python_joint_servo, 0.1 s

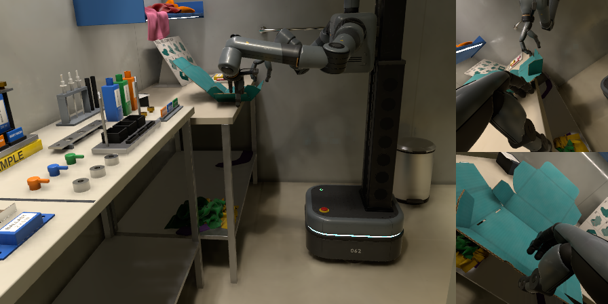R joints 36 36 -52 138 15 -106 72, 456 -34 879, 6 2 -100, 100 3 6, 42, tips 17 17 124, 26 76 125, 6 76 125, -15 76 121. L joints 21 75 -9 86 129 -88 -77, 509 376 875, 4 -28 -96, -7 96 -28, 89, tips 17 4 123, 28 -98 124, 6 -104 124, -18 -104 121. Torso joints 541. Base. Camera 285 1885 1187, 17 -93 -33, -99 -16 -5
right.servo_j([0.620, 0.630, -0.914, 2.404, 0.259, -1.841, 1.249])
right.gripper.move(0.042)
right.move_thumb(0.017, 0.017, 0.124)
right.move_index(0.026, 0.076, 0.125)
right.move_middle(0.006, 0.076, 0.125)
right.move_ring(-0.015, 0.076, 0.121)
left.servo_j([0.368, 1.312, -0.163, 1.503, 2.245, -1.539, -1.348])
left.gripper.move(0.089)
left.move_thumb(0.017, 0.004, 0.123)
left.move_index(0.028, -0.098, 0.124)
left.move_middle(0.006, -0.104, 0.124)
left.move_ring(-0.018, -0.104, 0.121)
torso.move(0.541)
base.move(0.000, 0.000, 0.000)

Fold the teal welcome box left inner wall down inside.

right.servo_j([0.584, 0.663, -0.986, 2.406, 0.130, -1.767, 1.284])
right.gripper.move(0.034)
right.move_thumb(0.017, 0.022, 0.124)
right.move_index(0.026, 0.071, 0.125)
right.move_middle(0.006, 0.071, 0.125)
right.move_ring(-0.015, 0.071, 0.121)
left.servo_j([0.369, 1.305, -0.167, 1.516, 2.239, -1.526, -1.339])
left.gripper.move(0.066)
left.move_thumb(0.017, -0.009, 0.123)
left.move_index(0.027, -0.085, 0.124)
left.move_middle(0.006, -0.092, 0.124)
left.move_ring(-0.017, -0.091, 0.121)
